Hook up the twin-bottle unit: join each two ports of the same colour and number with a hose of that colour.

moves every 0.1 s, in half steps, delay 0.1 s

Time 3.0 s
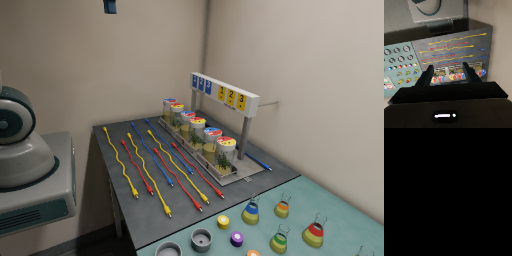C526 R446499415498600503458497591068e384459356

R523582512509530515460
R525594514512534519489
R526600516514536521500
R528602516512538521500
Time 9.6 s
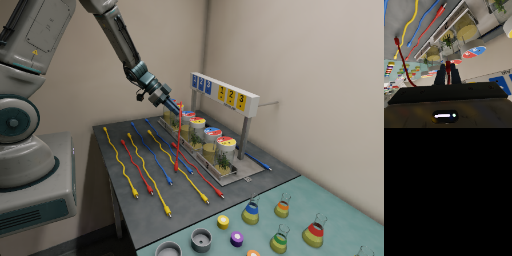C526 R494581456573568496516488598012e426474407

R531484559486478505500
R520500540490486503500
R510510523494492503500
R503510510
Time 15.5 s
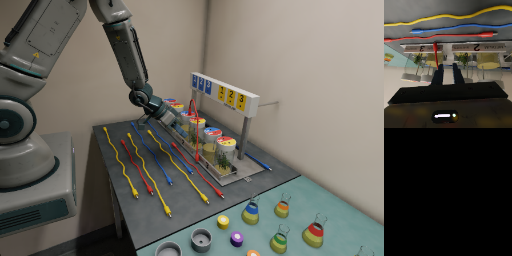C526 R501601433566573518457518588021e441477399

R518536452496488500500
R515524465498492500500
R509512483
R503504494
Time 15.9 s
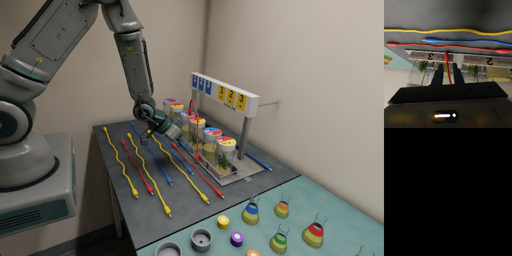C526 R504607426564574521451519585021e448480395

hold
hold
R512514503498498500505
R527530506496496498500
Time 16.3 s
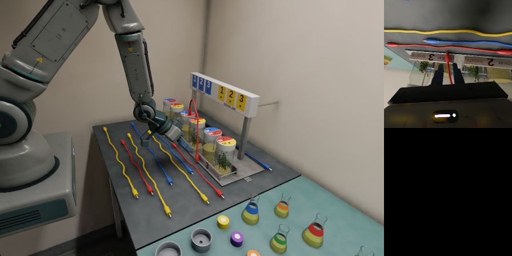C526 R505607426564574521451519585022e449480394

R539544511
R539546511498496500500
R531538509e538538503
R523526506
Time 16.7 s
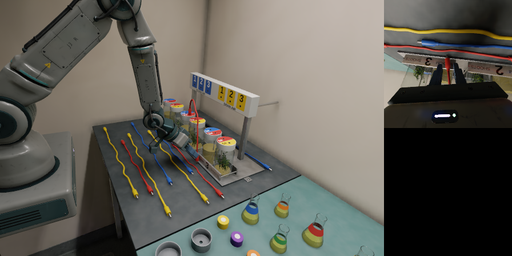C526 R512616428564574521449521583026e456487397

R512512503
R504504502
hold
hold
R502502502500500500474
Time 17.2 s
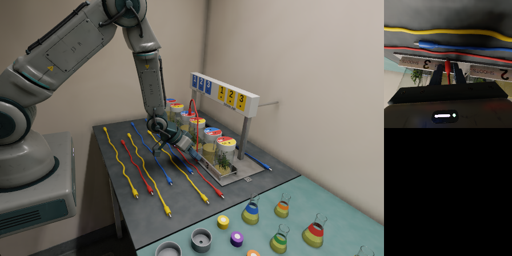C526 R514618428564574521449521583026e459491397

hold
hold
hold
hold
hold
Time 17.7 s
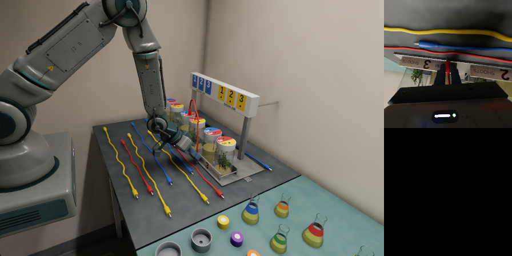C526 R514618428564574521449521583012e459491397

R492486503
R482470504502498500500
R472448505506496499500
R469432509508496499500
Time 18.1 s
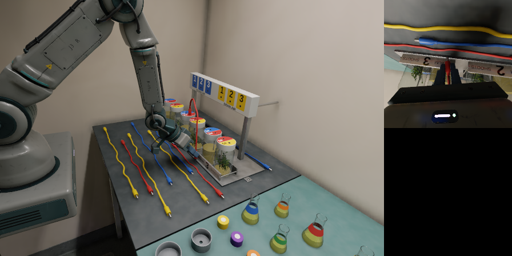C526 R511613429564573523448520583012e455486395

R476410520510494501500
R481394534512492501500
R494388549514490503500
R506390562514490503500
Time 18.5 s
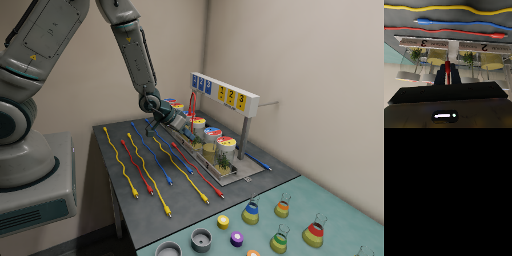C526 R507595434563572530444514582012e445476390

R517406577512490505500
R518426587513490507500
R516456585511492507500
R513482573509494505500
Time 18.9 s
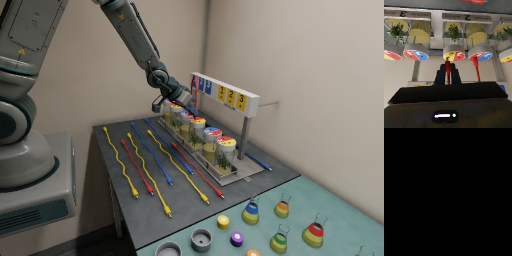C526 R510577451557571542438503578012e434470387

R507506552506496503500
R503518528
R501516508
hold
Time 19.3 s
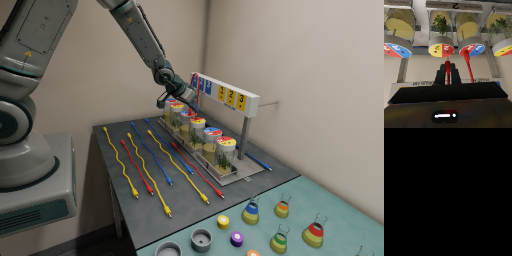C526 R511579459555571545437500577012e437472390

hold
hold
R500508500498498502500
R498514500
R500518500498500500500
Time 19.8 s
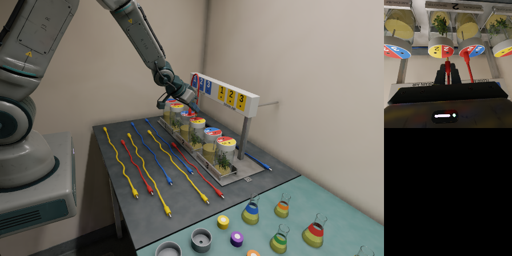C526 R511580459554572545436500577012e439473390

R500516500
R500518500
R500520500498500502500
R500522498
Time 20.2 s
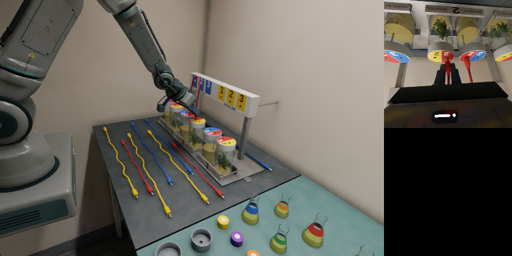C526 R511583459554572544436501577012e440474391

R500522500496500504500
R500518500
hold
R500516498498500502500
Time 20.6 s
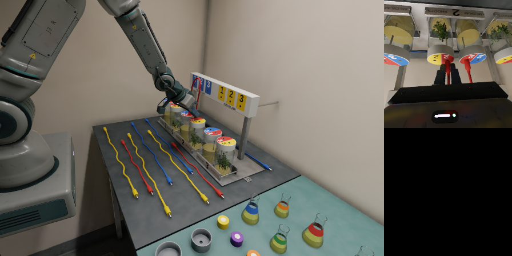C526 R511585459554572544436501577012e441475392

hold
hold
R502532500495500507500
R502544500493500509500
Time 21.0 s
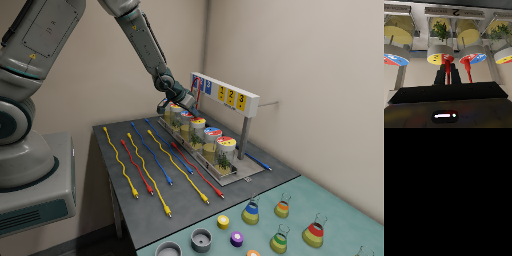C526 R511585459554572544436501577012e442475392

R502546500
R502544500493500509500
hold
hold
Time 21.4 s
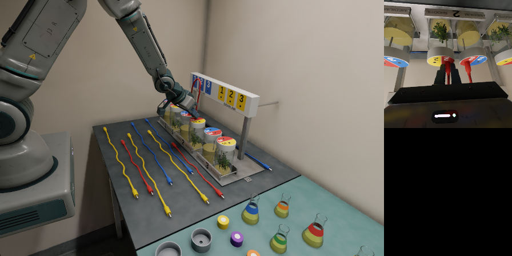C526 R511586459554572544436501577012e443476393

hold
R500528500496500504500
R500512498500500502500
R500502498500500500500
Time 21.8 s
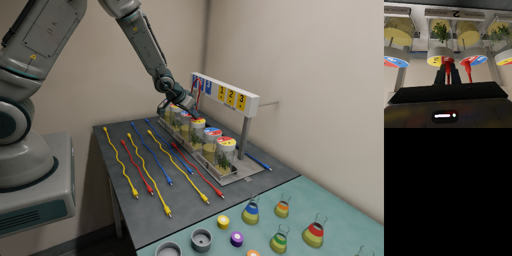C526 R511586459554572544436501577012e443476393

R500494498500500498500
R500492498500500498500
hold
hold
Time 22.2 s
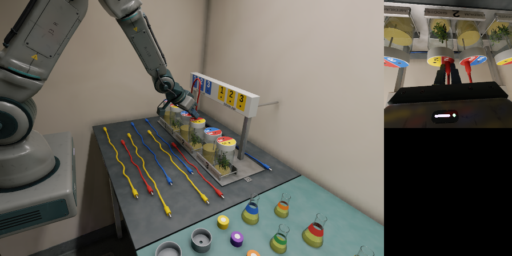C526 R511586459554572544436500577012e442475392

R500496500500500498510
R500498502500500500509
hold
R498504500
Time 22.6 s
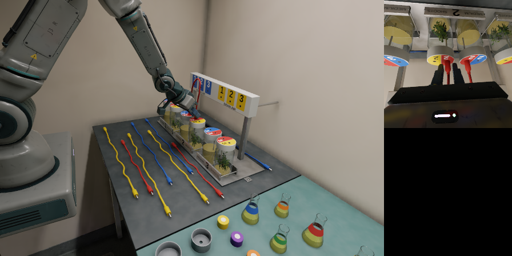C526 R511585459554572544436500577021e442475392

hold
hold
hold
hold
R485496487
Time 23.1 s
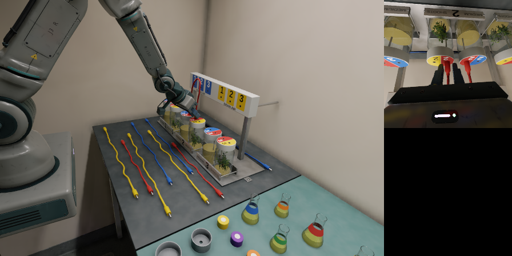C526 R511586459554572544436500577021e442475392

R470490475
R460482461490492505500
R460482455481482512500
R459490449469474515500
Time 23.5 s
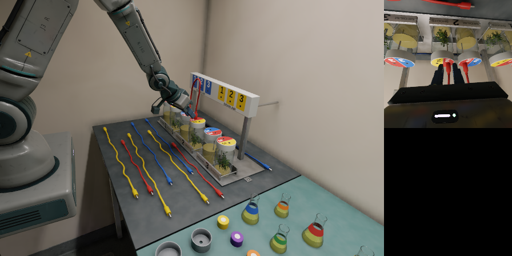C526 R505583453551575543433502575021e438472389

R459500443461468516500
R456510440455464514500
R458518436453462510500
R460526433452462506500
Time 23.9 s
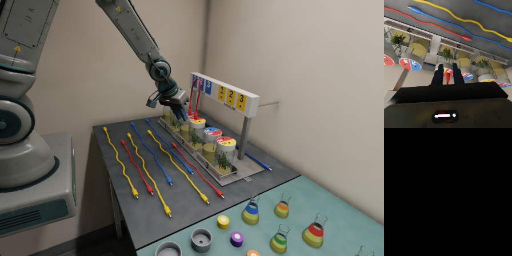C526 R495584440533590528416515552021e427467389

R460532435452464504500
R458536436452464502500
R460538437452464500500
R462538437452464498500e473512555
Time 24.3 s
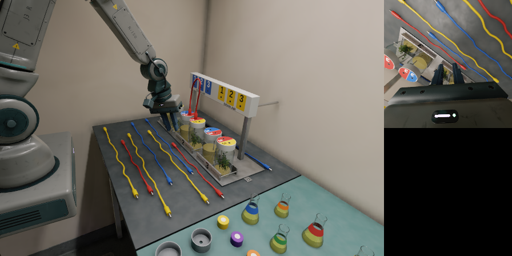C526 R488590428527596507407525526021e424467394

R464538437450466499500
R464538439450466499500
R467538441450468499500
R467536441450468501500
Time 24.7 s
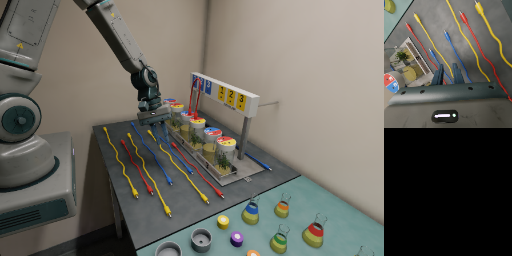C526 R480598415530594481405529492021e418470405

R467536443448470501500
R467536443450472501500
R469534445452474500500
R471530448458478502500
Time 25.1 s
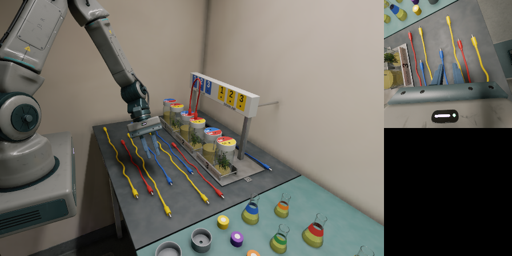C526 R474606404536582456409521463021e412479422

R476526454464482503500
R478522462474488504500
R483518471484494505500
R491512485492498503500
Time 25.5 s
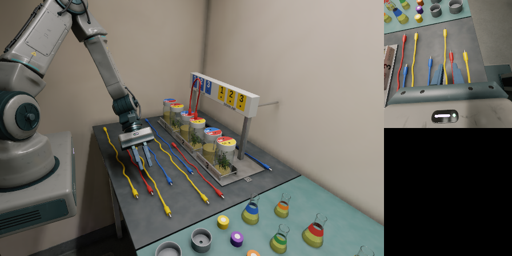C526 R469611395541571443414509450021e406490435

hold
hold
hold
R507514485500500502505
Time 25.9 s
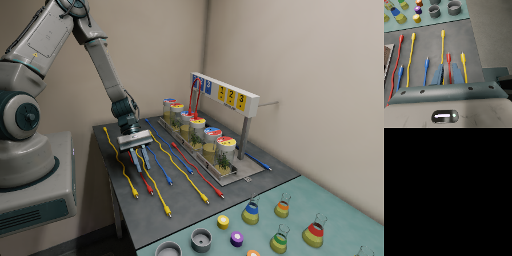C526 R468612394540570442414507449021e406492437

R513530471
R520542460500498500500
R523542462
R519536468
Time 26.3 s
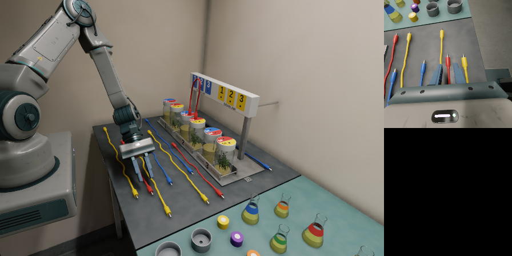C526 R472619387541571442415507448026e409503444

R516526478
R509514489
R502504496
hold
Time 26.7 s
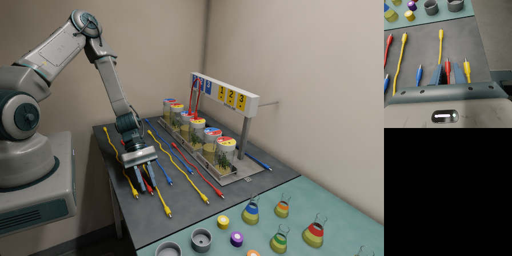C526 R474622384541570442415507448026e410508447

hold
hold
hold
hold
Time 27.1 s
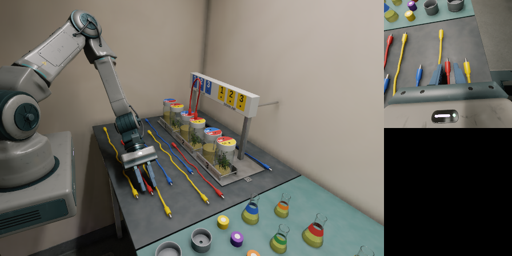C526 R474622384541570442415507448026e409509447

R500502498500500502474
hold
hold
hold
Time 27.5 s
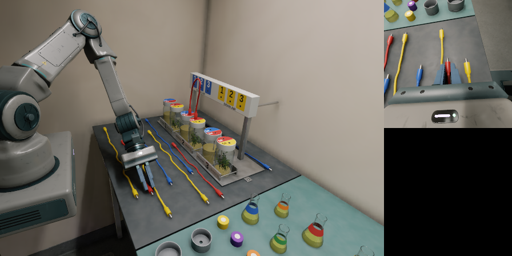C526 R474622384541571443415508448012e409509447

hold
hold
hold
R500490500502500502500
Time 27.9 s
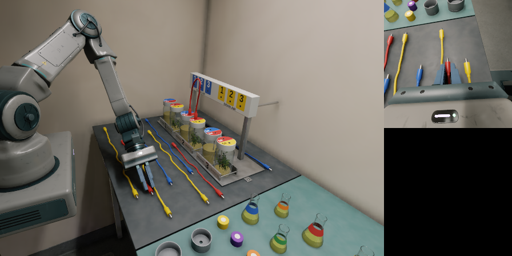C526 R474622384541571443415508448012e409509447

R502478502508500501500
R515466507518498498500
R528464516530494497500
R540460524542492498500
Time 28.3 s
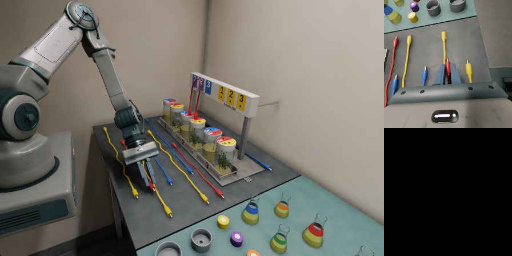C526 R476617385542575449415512448012e409503444

R551458532550490498500
R555456533554490499500
R556458537556490499500
R556460537560494501500
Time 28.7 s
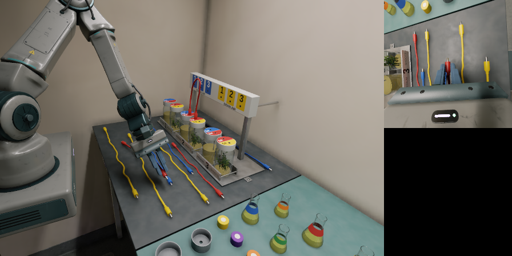C526 R487608393545588486419533451012e416486429

R553460535560498503500
R549458536561502505500
R545460534561506507500e560466406
R543462534561510511500e554484429
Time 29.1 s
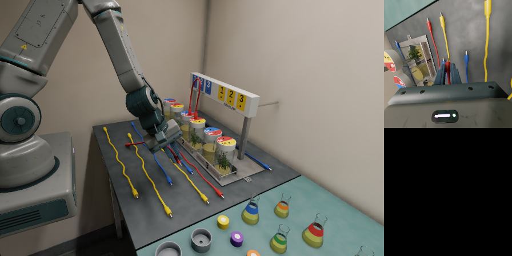C526 R498600400543587524418548470012e429475408

R541464532560514515500e551496447
R539462533558518519500e546502458
R539462531554522521500e541506466
R539464529550526526500e536510475
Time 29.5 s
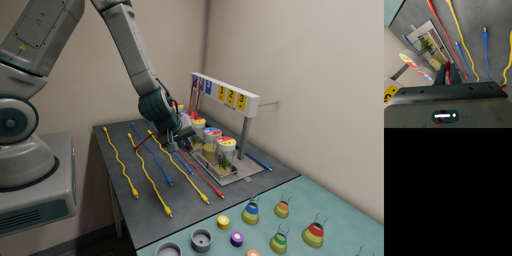C526 R505593406538578549411546496012e436475400

R541464526545530530500
R547462526539532533500
R554460525531534535500
R568462524521534532500
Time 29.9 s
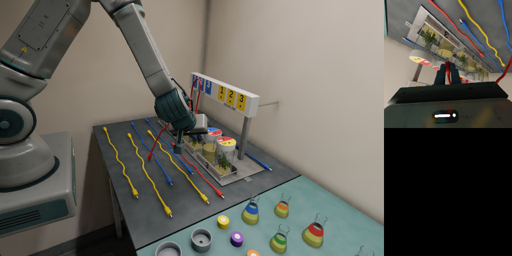C526 R514585411534569564406522526012e442476395

R582466519512532525500
R582474515506526520500
R571482510503518516500
R549496506503510510500
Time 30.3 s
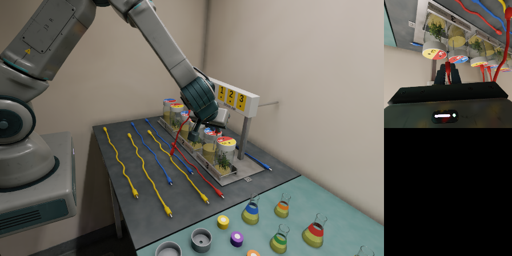C526 R531579415535570562412502547012e447480396

R528506503501506506500e519520514
R512508501
hold
hold
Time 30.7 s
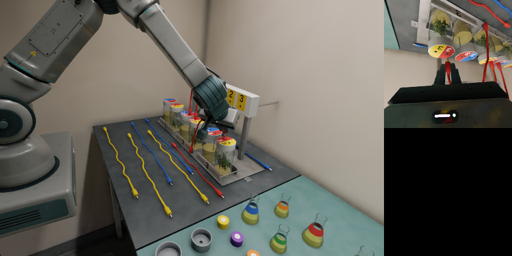C526 R535580416534571561413500549012e449482398

hold
hold
hold
hold
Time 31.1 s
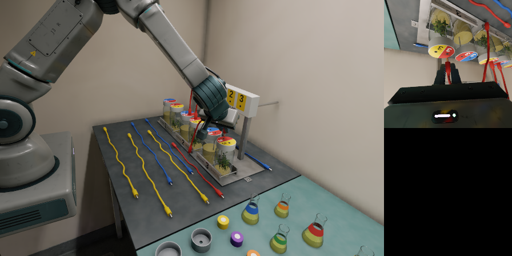C526 R535580416534571561413500549012e449482398

hold
hold
R500506500
R500512500
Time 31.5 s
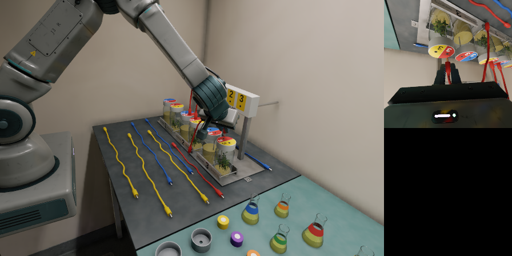C526 R535580416534571561413500549012e449482398

R500516500
R500516500
R500518500
R500522500498500502500
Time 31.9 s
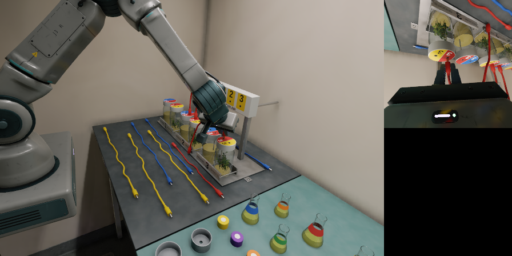C526 R535583416534571561413500549012e451484399

R500522500496500502500
R500522500
R500520500496500502500
hold
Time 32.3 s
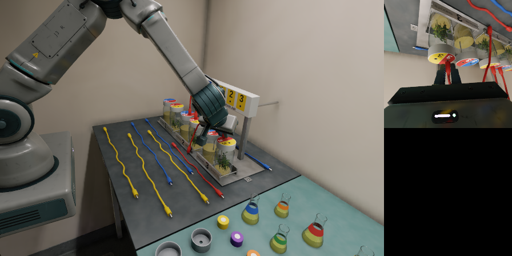C526 R535584416535571562413500549012e452485399

R500518500
hold
hold
R502532502493500507500
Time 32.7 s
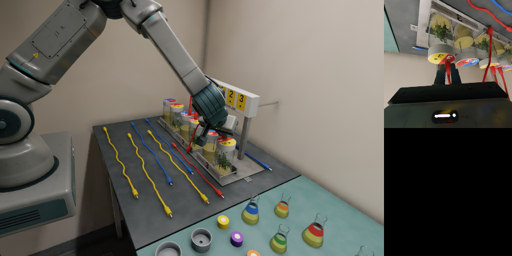C526 R535585416535571562413500549012e452485399

R502544502489500509500
R502544502489500507500
R502542502489502507500
R502544504
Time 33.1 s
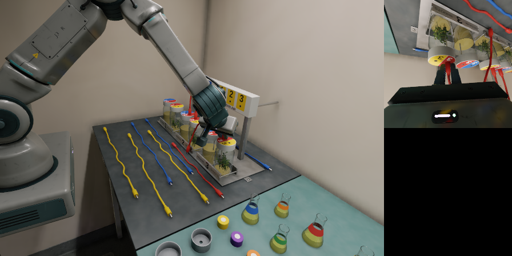C526 R535586416534572560413500549012e453486400

R502542504491500507500
hold
hold
R502522502496500502500
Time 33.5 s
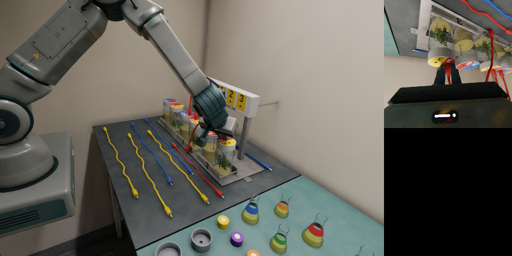C526 R535587416533573560413500549012e453486400

R502510500502500500500
R502502500504500498500
R502496500504502498500
R502494500
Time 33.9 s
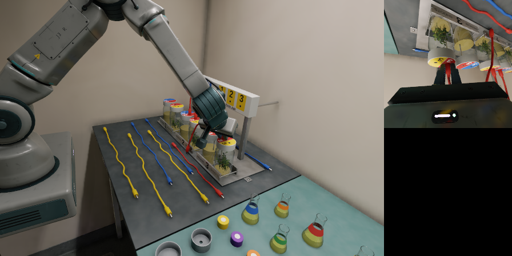C526 R535587416534571561413500549012e453486399

hold
hold
R500496502502500500510
R500500502500500500509
hold
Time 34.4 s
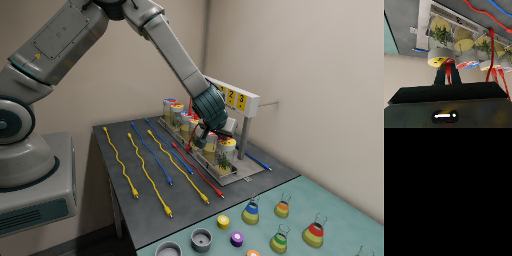C526 R535587416534571561413499549018e453486399

hold
hold
hold
hold
R490496483
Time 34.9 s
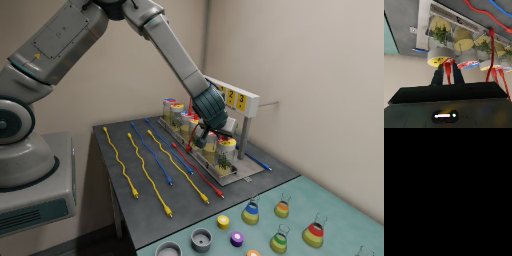C526 R535587416534571561413499549021e453486399

R477488468500502500500
R457480470502510502500
R441478491504520504500e445458495
R426496523505530508500
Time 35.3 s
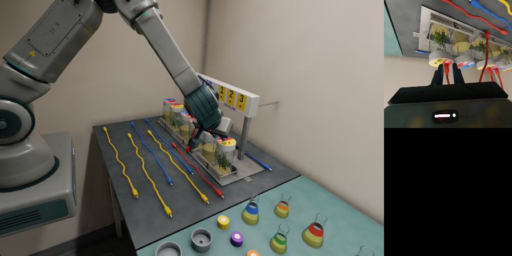C526 R529584411536571560415498553021e450482396

R418518546505536510500
R421544559505538512500
R428560565505538514500
R436568566503536514500e472520569
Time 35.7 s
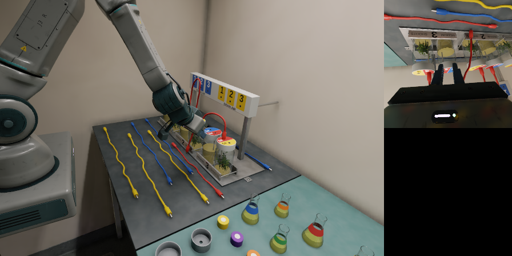C526 R511591422546572552434489575021e436476402

R439568564503532512500e471530579
R447560557503528510500
R456552548503522508500
R467536539503516506500
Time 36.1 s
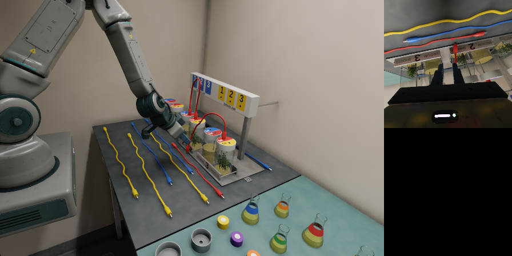C526 R501602433550575544450484585021e431480413

R474526528
R485514515500504500500
hold
hold
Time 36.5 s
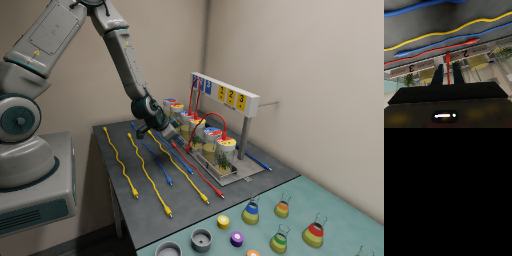C526 R496607438551575541455482588021e428484421

hold
hold
R509516507504500502505
R520532516506500503500
